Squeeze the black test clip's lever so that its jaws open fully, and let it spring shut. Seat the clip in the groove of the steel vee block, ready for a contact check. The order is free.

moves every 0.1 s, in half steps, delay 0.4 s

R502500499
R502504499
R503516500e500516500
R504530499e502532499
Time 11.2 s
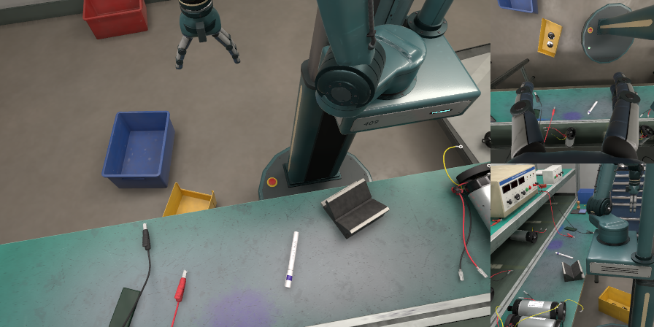C562 R474628380500600500599500516106t500437622i510562623m490562623e524552358

R503542497e500540500
R502548499e498542501
R500548500e498542501
R502540499e500540500
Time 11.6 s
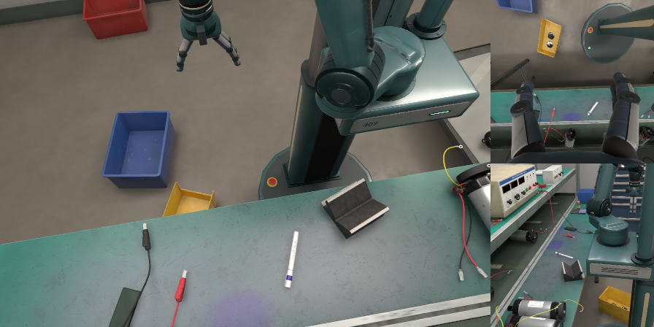C562 R474631380500600500599500516106t500437622i510562623m490562623e524554358

R502538499e502540499
R503538500e502540499
R503536500e502540499
R502534499e502538499
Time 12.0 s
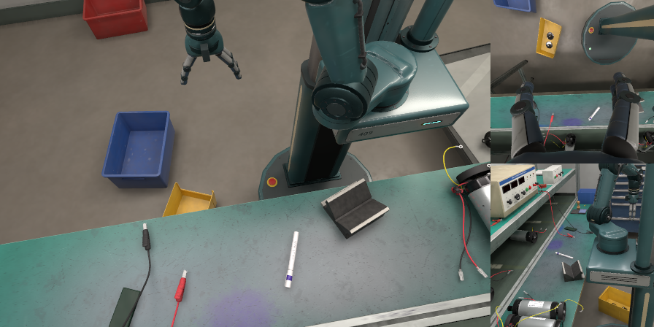C562 R474641380500600500599500516106t500437622i510562623m490562623e524563358

R502528499e504536499
R502516499e504526499
hold
hold
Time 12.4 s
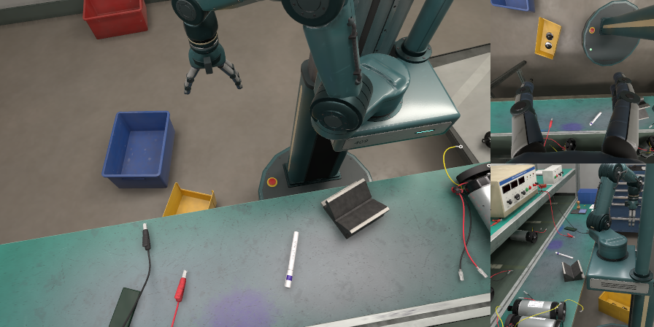C562 R474650380500600500599500516106t500437622i510562623m490562623e524572358

hold
hold
R502500496500488500500t500501500i500499500m500499500
R500502490498474501500t500510500i500490500m500490500
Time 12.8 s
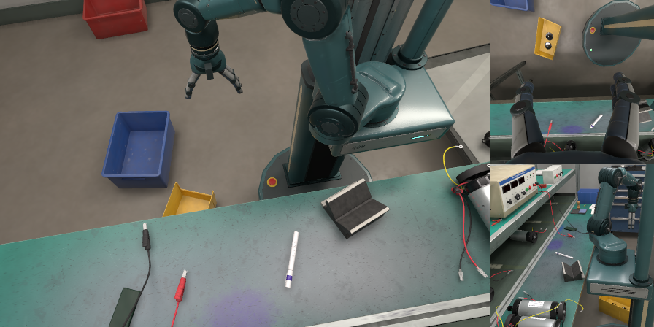C562 R474653380500600500599500516106t500437622i510562623m490562623e524578358

R493504482498452501500t500512500i500488500m500488500
R490506475498430501500t500511499i500489499m500489499
R487510464497412503500t500508499i500490499m500490499
R483512457495400504500t500506500i500489500m500489500
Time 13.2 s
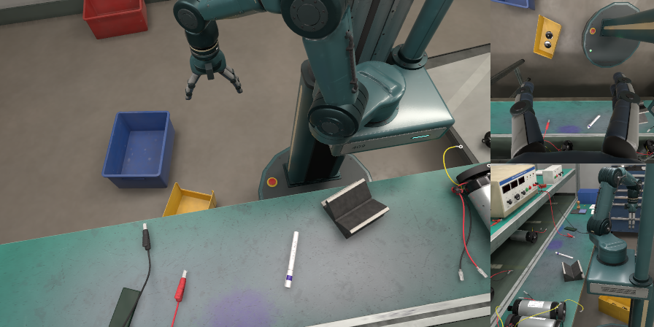C562 R474653380500600500597500522106t500437622i510561623m490561623e524577358

R479512452497396505500t500506500i500488500m500488500
R477514449497396505500t500506500i500488500m500488500
R477516446495396507500t500507500i500488500m500488500
R477514446496396508500t500508500i500488500m500488500
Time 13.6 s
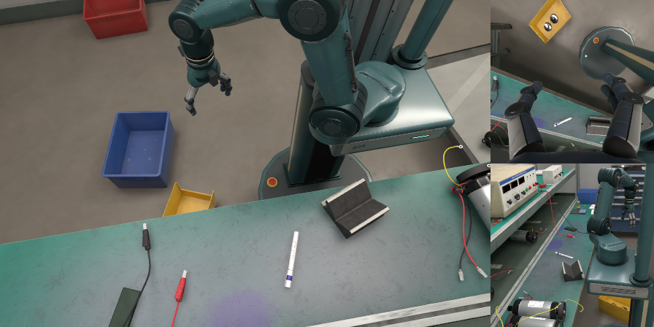C562 R471655373500600498569502572081t500451622i510546623m490546623e523578357

R477514446498396510500t500508500i500488500m500488500
R477514446496396511500t500509500i500495500m500495500
R477514446496396511500t500509500i500495500m500495500
R477514446496396511500t500511500i500497500m500497500
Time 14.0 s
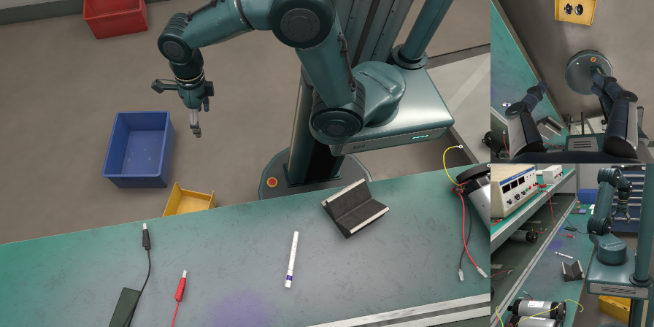C562 R466658362499600494496506600060t500458622i510532623m490532623e519579355

R477514446497396513500t500503499i500496499m500496499
R479514448496396514500t500512497i500489497m500489497
R477514446497396515500t500503500i500499500m500499500
R477514446498396517500t500510498i500494499m500494499
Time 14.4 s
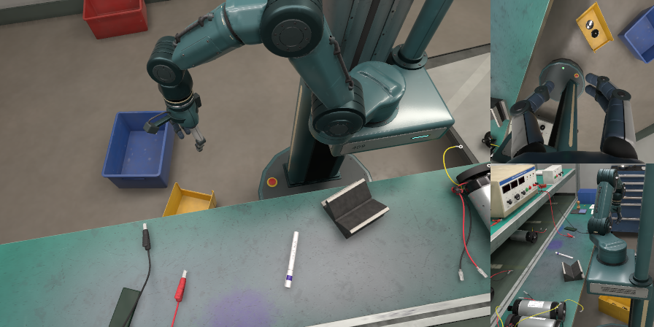C562 R460662350498600491425504566041t500469622i510524623m490524623e514581352

R477514446498396517500t500500501i500504501m500504501
R479514448498398517500t500499501i500504501m500504501
R479514448498398520500
R477514446498396520500
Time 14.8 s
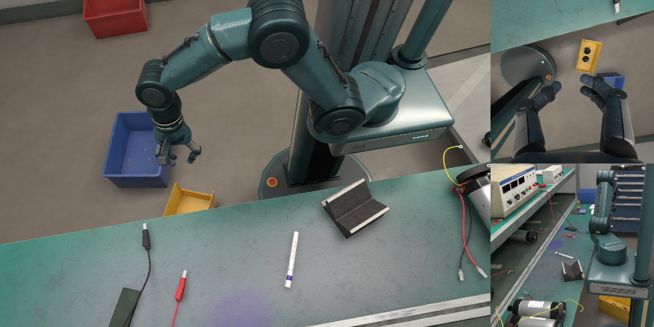C562 R454665338497599487400495492026t500477621i510518622m490518622e509584349

R477516446499396521500
R477516449499398521500
R477518449499398524500
R479522448499398524500
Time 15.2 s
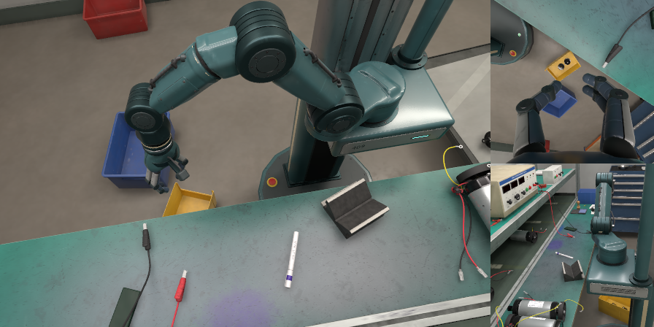C562 R449669326496598483437484424029t500478622i510521623m490521623e503587346

R480524449500398526500
R479528452500398526500
R482530458501398527500
R484530464503400526500
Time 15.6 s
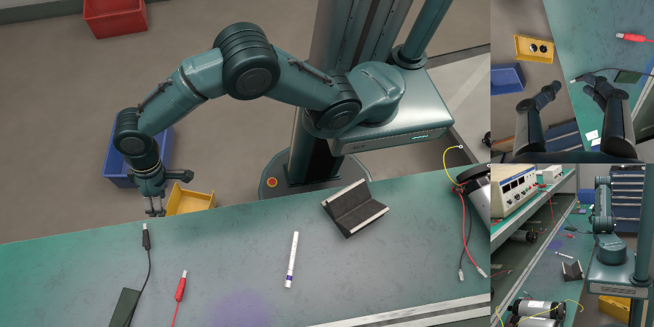C562 R443673314495598479513479403030t500477622i510522623m490522623e497593342

R488528469503412523500
R490528475504426520500
R492522481504440517500
R496518488503452513500
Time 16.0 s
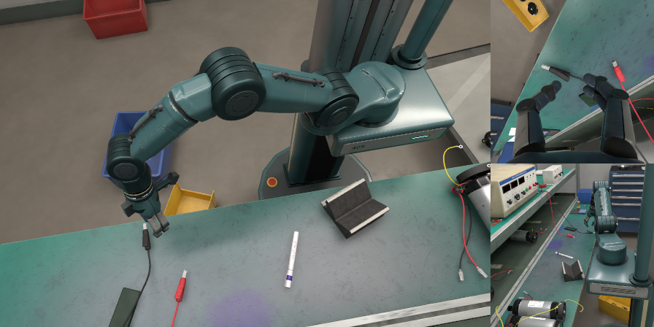C562 R438679304494597476581490442030t500477622i510522623m490522623e491600338

R499512493502468509500
R501506494499482506500
R500502497500492503500
hold
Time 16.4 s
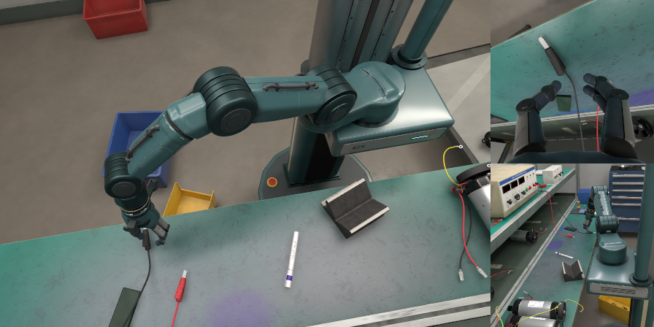C562 R436685299494597476600504491030t500477622i510522623m490522623e488608335

hold
hold
hold
R504498502
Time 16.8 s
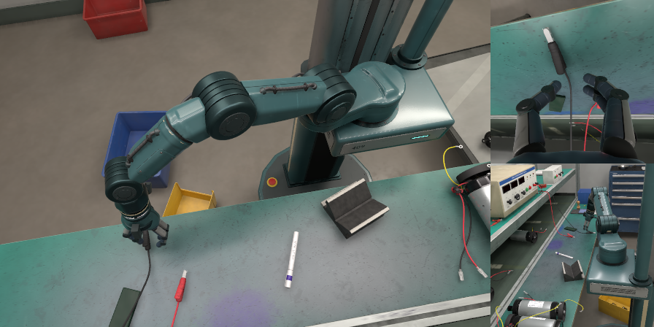C562 R436687297494597476600507504030t500477622i510522623m490522623e487610335

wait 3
R503506503506498501500
R501516504508498501500
R500522503508498501500
R501526502507498499500
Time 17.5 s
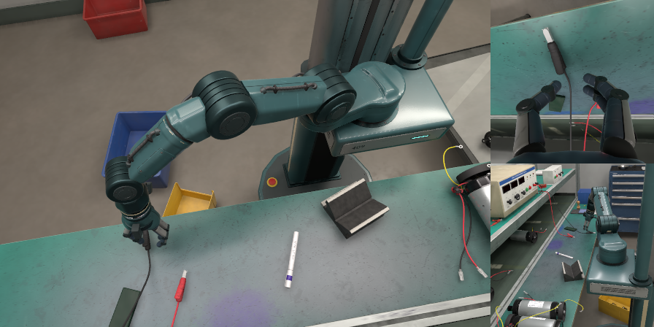C562 R436687298494597476600507504030t500477622i510522623m490522623e487610335

R503526500
R503524500501500502500
R503522500
R503520500
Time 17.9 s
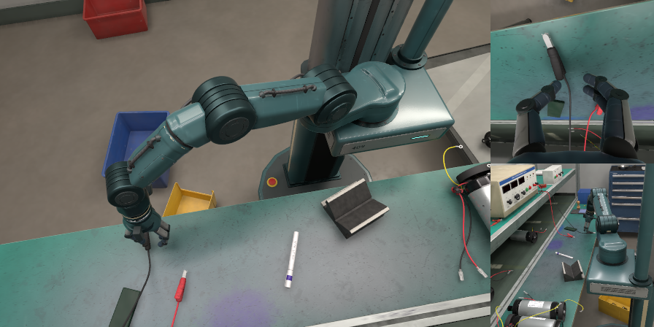C562 R436690298494598480600507505030t500477622i510522623m490522623e487612333

R501514502
R503510503
hold
Rt500498501
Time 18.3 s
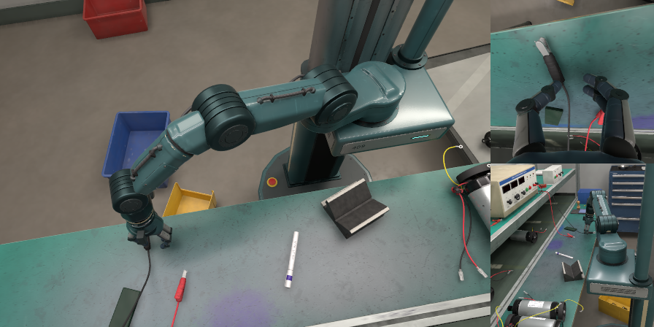C562 R436695298494598482600508506030t500478622i510522623m490522623e486615332

R504508502t500498502
R504502502
R503492503
R498476507t500498501
R492466512
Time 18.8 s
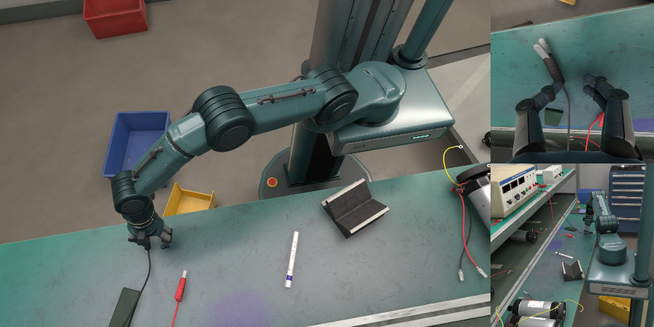C562 R435696298493598482599508506029t500478621i510522623m490522623e486616332

R478480518t500497501
R466500522t500499500
R472516520t500501499
R486526511
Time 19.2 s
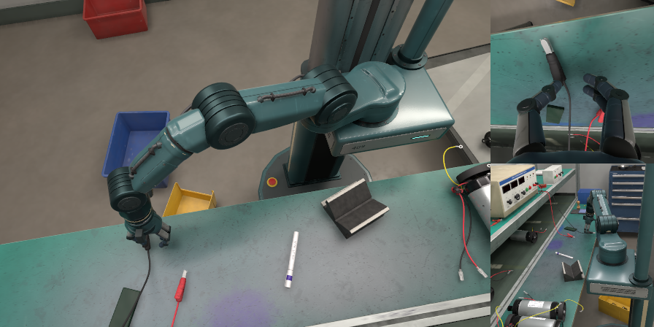C562 R435692299494598482600508506030t500477623i510522623m490522623e486614333

R495526504
R501518502
R503508500
R503502500
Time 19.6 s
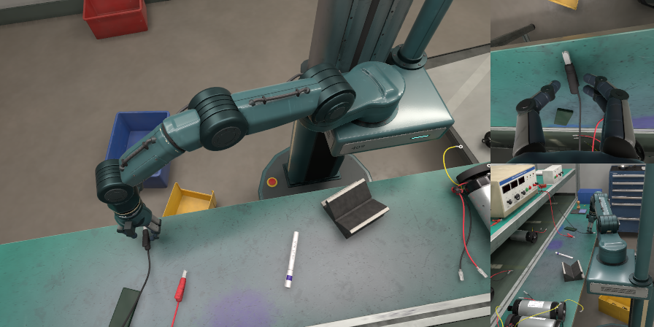C562 R429693303494598482600507506031t500477623i510522623m490522623e483620335

hold
hold
Rt500504500i500496500m500496500
Rt500505500i500495500m500495500
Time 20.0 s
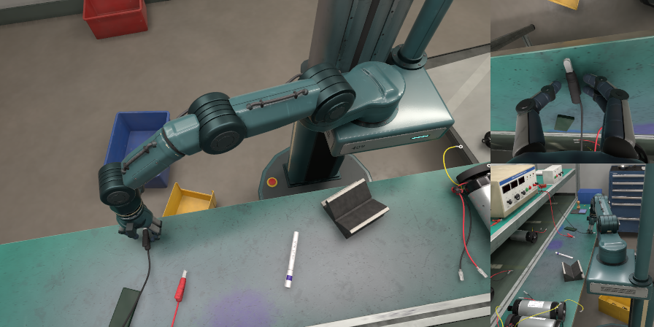C562 R428697303494598482600507506030t500477622i510522623m490522623e482624335

Rt500505500i500495500m500495500
Rt500505500i500495500m500495500
Rt500505500i500495500m500495500
Rt500505500i500495500m500495500
Rt500505500i500495500m500495500
Rt500505500i500495500m500495500
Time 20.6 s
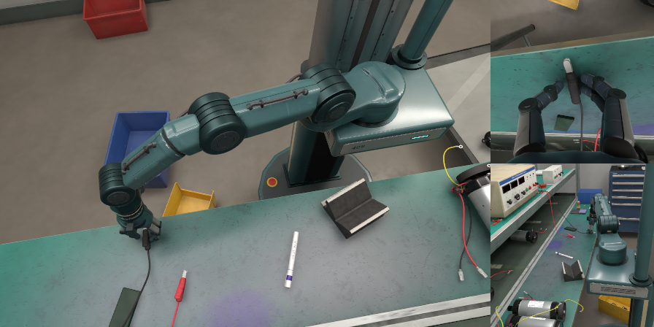C562 R428697303494598482600507506022t500481622i510518623m490518623e482624335

Rt500499500i500495500m500499500
Rt500504499i500497499m500497499
Rt500511495i500493496m500492496
Rt500517492i500489495m500488495
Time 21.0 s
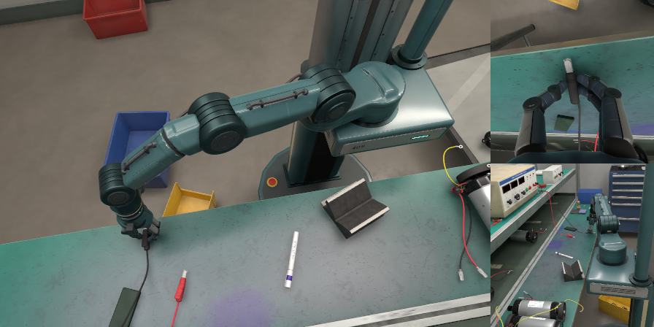C562 R428697303494598482600507506012t500487622i510512623m490513623e482624335

R503496500t500517491i500488494m500487494
R503488500
R503476500i500487495
R506454501t500515493
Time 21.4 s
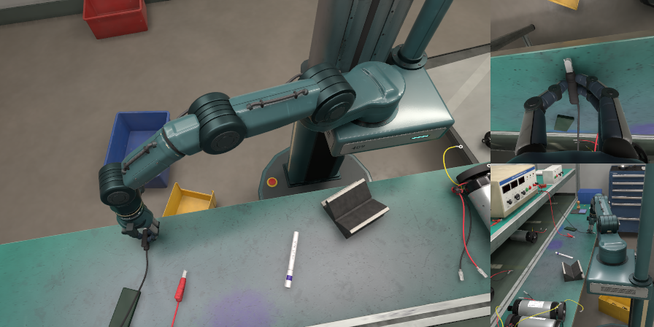C562 R428697303494598482600507506009t500488622i510511623m490512623e482624335

R511434501m500487495
R535426505502506499500e523424515
R563428508502512499500e540398521
R588452514502520499500e558396518
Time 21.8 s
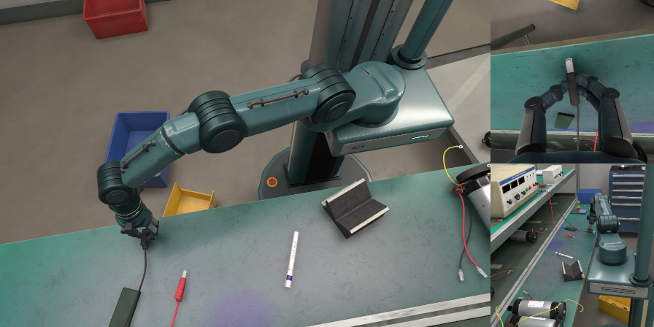C562 R428694303494598482600507506007t500489621i510511623m490511623e483622335

R605478513502528499500e567412510
R612492512504530499500e570428508
R612498512504530499500
R610498512503530497500
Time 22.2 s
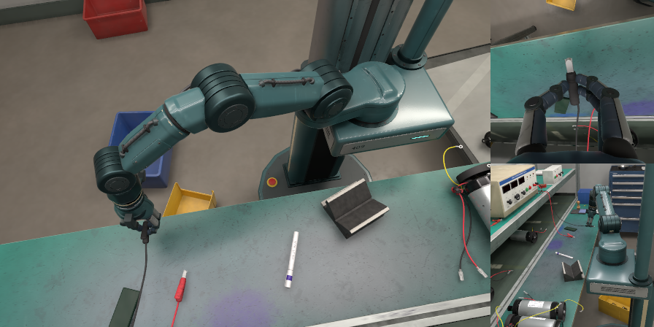C562 R435679304493598483600507502007t500489621i510510623m490511623e488605338

R611498510505530496500
R612498512505532496500
R612498512503530497500
R611498510502528499500
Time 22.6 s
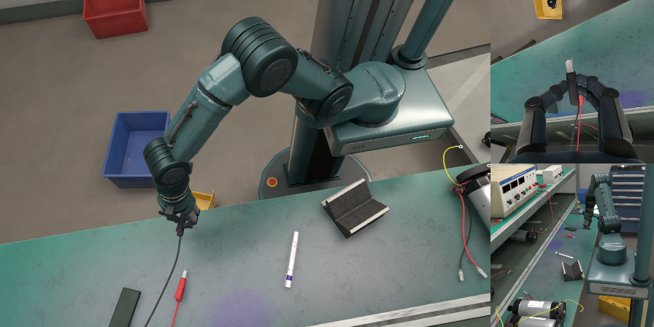C562 R459676307489599487598508480007t500489621i510510623m490511623e504587340

R604500511502526499500
R574500509502518499500
R542500505502510499500
R528500503502506499500
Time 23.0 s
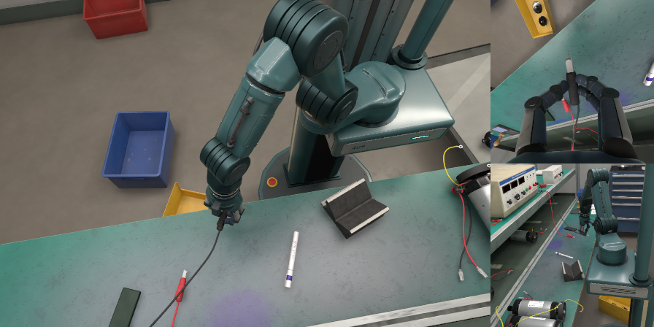C562 R483676309488599491591507458007t500489621i510510623m490511623e520579341

R524500504502504499500
R522500502500504500500e502498512
R524500501500504500500e484500525
R527500504499504498500e483502529
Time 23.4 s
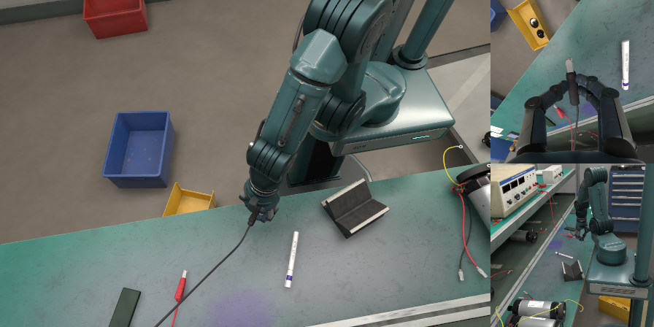C562 R500676311487599493584507446007t500489621i510510623m490511623e532576342

R528500506499506498500e495500522
R532500505500506500500e503500516
R548500505500508500500e504500520
R563500508500512500500e505500522
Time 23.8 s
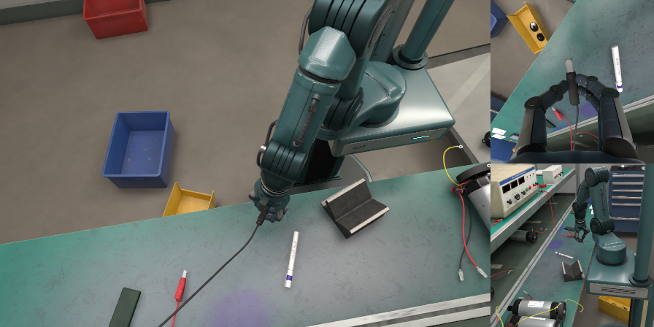C562 R505676311486599494582508443007t500489621i510510623m490511623e532575345

R573500511498514501500e509500518
R588502511497516500500e517500512
R604502511499518498500e524502504
R611502510500520500500e526502494
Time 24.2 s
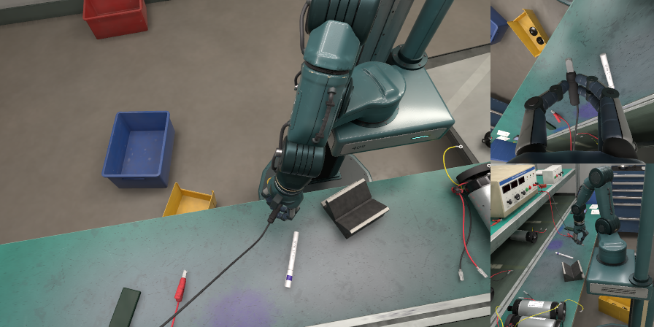C562 R513676312486599495579508439007t500489621i510510623m490511623e532575350

R611502510499522498500e533504486
R611502510499522498500e539504479
R611502513500520500500e547506472
R610504512500520500500
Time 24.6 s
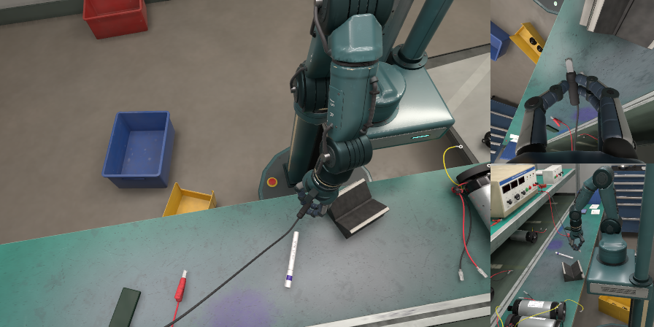C562 R531676314484599495571508430007t500489621i510510623m490511623e536575352

R607504511499520498500
R596502510499518498500i500486494
R579500508500516500500
R553500506500510500500
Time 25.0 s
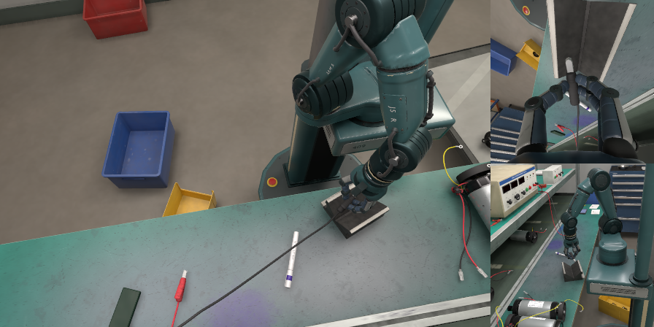C562 R556677317482598497558508419007t500489621i510510623m490511623e545576348

R531500503499506498500
R513500503
hold
R500500500
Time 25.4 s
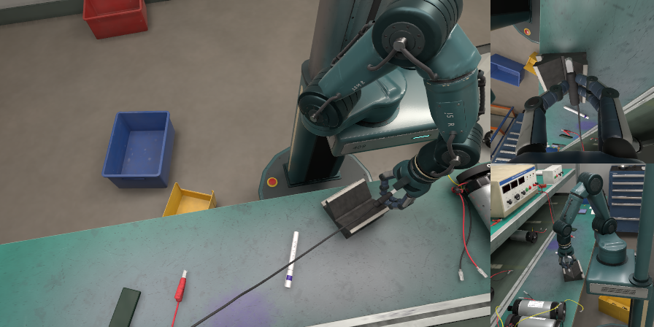C562 R576677319481598498546508412007t500489621i510510623m490511623e556578342

hold
hold
hold
R497500500
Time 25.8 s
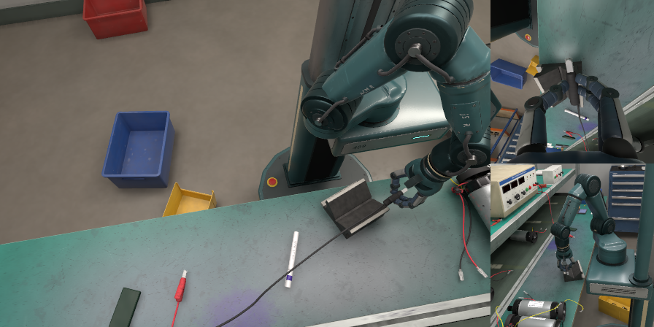C562 R581677320481598498544507410007t500489621i510510623m490511623e559579341

R496500498
hold
hold
hold
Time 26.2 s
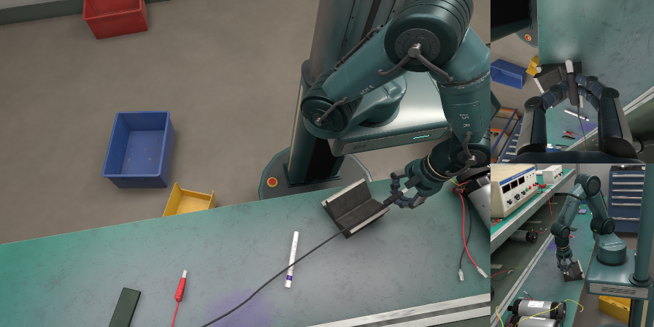C562 R581677320481598498544507410007t500489621i510510623m490511623e559579341

hold
hold
hold
hold
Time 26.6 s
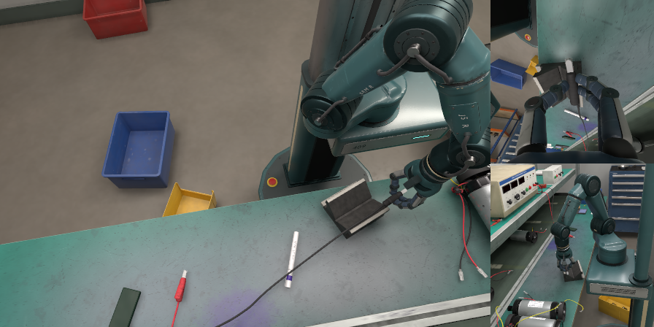C562 R580677319481598498544507410007t500489621i510510623m490511623e559579341

hold
hold
hold
hold
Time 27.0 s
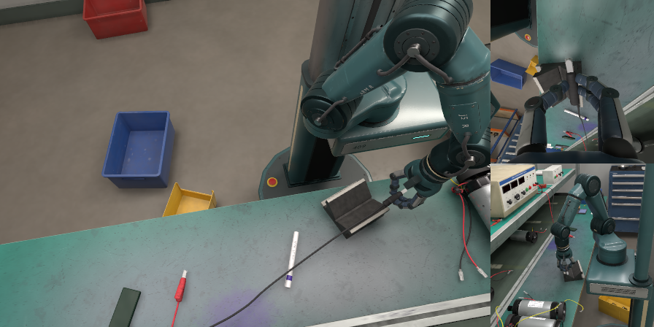C562 R580677319481598498544507410007t500489621i510510623m490511623e559579341

hold
hold
hold
R489500499
